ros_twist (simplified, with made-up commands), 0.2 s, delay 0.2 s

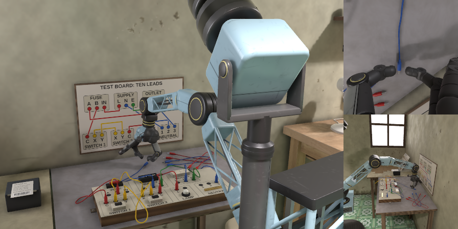R 906 -57 856, 10 7 -99, 82 55 13, 21, tips 0 -23 158, 30 122 159, 0 21 160, -30 125 157. Camera -469 645 1519, 82 -51 -27, -53 -85 0

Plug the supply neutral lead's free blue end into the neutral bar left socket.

twist: {linear: {x: 0.003, y: 0.002, z: -0.070}, angular: {x: -0.06, y: 0.09, z: -0.01}}
gripper: {position: 0.020}
thumb: {thumb_x: 0.000, thumb_y: 0.000, thumb_z: 0.000}
index: {index_x: 0.000, index_y: 0.000, index_z: 0.000}
middle: {middle_x: 0.000, middle_y: 0.000, middle_z: 0.000}
ring: {ring_x: 0.000, ring_y: 0.000, ring_z: 0.000}
